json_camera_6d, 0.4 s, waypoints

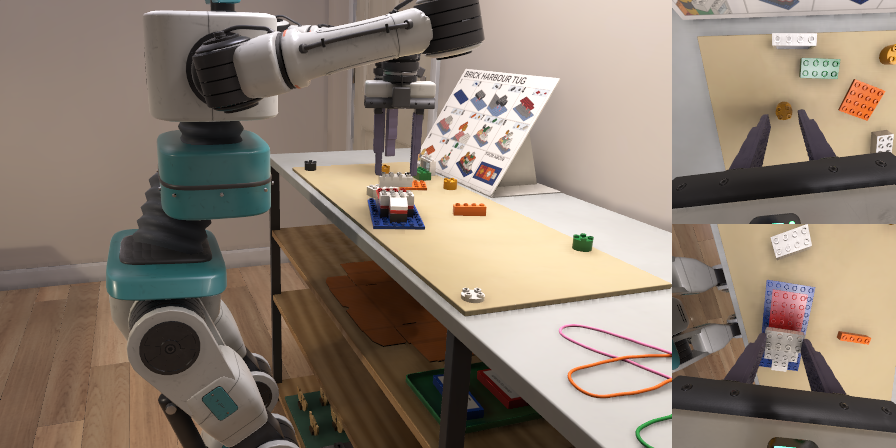R 117 -108 1187, -2 96 29, 100 1 1, 56. L 124 -190 1556, -1 96 29, 41 27 -87, 45. Base. Camera 1204, 1 -96 -29
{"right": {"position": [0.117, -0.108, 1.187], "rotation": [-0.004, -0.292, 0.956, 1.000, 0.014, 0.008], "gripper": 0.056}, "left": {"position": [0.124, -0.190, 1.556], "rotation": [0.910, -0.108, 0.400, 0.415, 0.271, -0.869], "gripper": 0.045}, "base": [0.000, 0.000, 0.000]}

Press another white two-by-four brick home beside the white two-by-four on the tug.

{"right": {"position": [0.116, -0.090, 1.190], "rotation": [-0.003, -0.292, 0.956, 1.000, 0.014, 0.008], "gripper": 0.046}, "left": {"position": [0.124, -0.190, 1.555], "rotation": [0.915, -0.099, 0.391, 0.403, 0.267, -0.875], "gripper": 0.045}, "base": [0.000, 0.000, 0.000]}
